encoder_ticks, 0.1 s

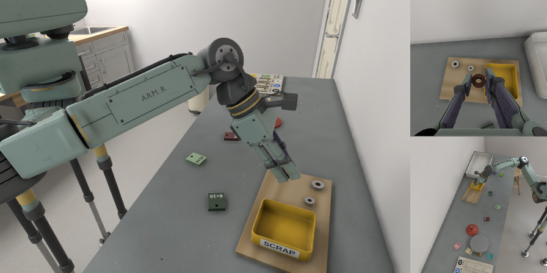R joints 46 103 -74 106 82 -78 -126, 812 106 130, 54 15 -83, 19 -98 -5, 26. Torso joints 594. Camera 891 -302 452, -47 71 -53, 85 53 -5
2574,3217,1208,3255,2979,1157,610,26,594

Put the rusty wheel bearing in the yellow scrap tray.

2561,3232,1183,3139,3045,1099,534,0,594
